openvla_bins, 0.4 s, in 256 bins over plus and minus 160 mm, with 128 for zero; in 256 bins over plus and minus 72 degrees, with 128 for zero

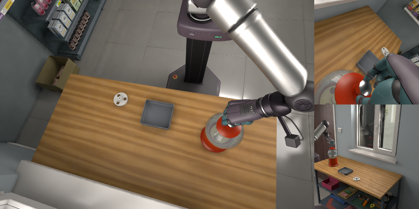R 269 69 602, 14 35 93, -99 2 14, 15, tips 15 25 125, 15 67 126, 6 43 74, -10 40 66, -21 39 60. Base. Camera 939, -14 -34 -93

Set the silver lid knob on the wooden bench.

127 128 127 123 117 98 0 128 139 125 129 120 125 128 128 125 128 128 124 129 128 125 128 128 128
